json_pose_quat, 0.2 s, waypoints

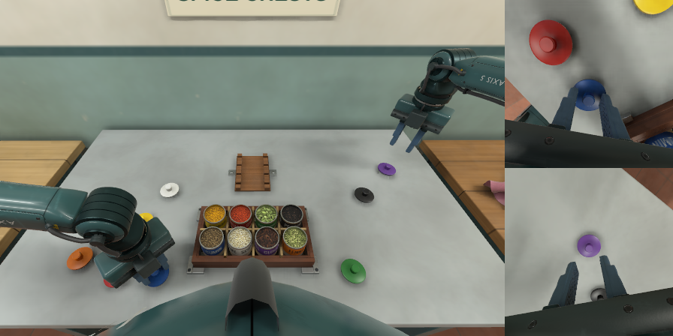R 587 -406 104, 0 0 -100, -70 -71 0, 32. L 283 199 23, 0 0 -100, 71 -71 0, 32. Base. Head 0 46. Camera 110 0 502, 70 0 -72, 0 -100 0
{"right": {"position": [0.587, -0.406, 0.104], "rotation": [0.001, -0.925, 0.381, 0.000], "gripper": 0.032}, "left": {"position": [0.283, 0.199, 0.023], "rotation": [0.002, -0.924, -0.383, 0.000], "gripper": 0.032}, "base": [0.000, 0.000, 0.000], "head": [-0.001, 0.801]}

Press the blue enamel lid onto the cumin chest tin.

{"right": {"position": [0.586, -0.405, 0.105], "rotation": [0.000, -0.924, 0.382, -0.003]}, "left": {"position": [0.283, 0.199, 0.024], "rotation": [-0.001, -0.925, -0.381, 0.000], "gripper": 0.000}}
